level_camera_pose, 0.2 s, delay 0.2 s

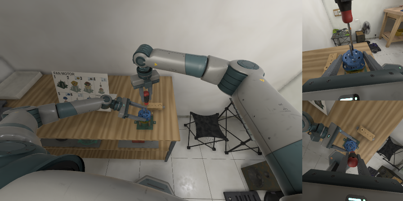R -27 505 426, 0 100 1, 92 -1 39, 31. L -45 671 431, 88 47 -2, -2 0 -100, 83. Base. Head 16 51. Camera 1644, 0 78 63, 100 0 0
R493626357500600501592499539031 L489668358588547498498500400083 B500500500 E500500

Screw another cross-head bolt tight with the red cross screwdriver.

R483626351500600500503500600000 L489668358588547498498500400073 E501500
